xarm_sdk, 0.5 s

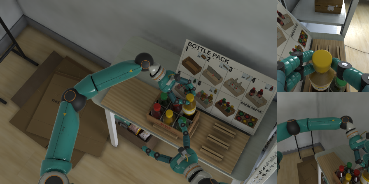R 385 -50 454, 47 85 -24, 88 -48 3, 126, tips 0 -75 146, 12 74 147, -12 74 147. L 628 -37 260, -3 -81 -58, -100 3 0, 21, tips 0 19 145, 12 -20 146, -12 -19 146. Camera 2 -255 1768, 34 25 -91, 45 -89 -7
right.set_servo_cartesian([384.7, -50.0, 454.4, 173.0, -75.8, 68.0])
right.set_gripper_position(850)
right.move_thumb(0.0, -74.9, 145.6)
right.move_index(11.5, 73.6, 146.7)
right.move_middle(-11.5, 73.6, 146.7)
left.set_servo_cartesian([628.3, -36.6, 259.7, -179.7, -54.4, -92.2])
left.set_gripper_position(143)
left.move_thumb(0.0, 19.0, 144.8)
left.move_index(11.5, -20.0, 146.4)
left.move_middle(-11.5, -18.6, 145.8)

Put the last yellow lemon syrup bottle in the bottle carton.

right.set_servo_cartesian([384.6, -49.2, 454.7, 172.9, -75.8, 68.2])
left.set_servo_cartesian([628.6, -36.4, 235.8, -179.1, -54.8, -92.9])
left.set_gripper_position(42)
left.move_thumb(0.0, -1.8, 135.9)
left.move_index(11.5, -1.4, 138.9)
left.move_middle(-11.5, -2.3, 140.1)
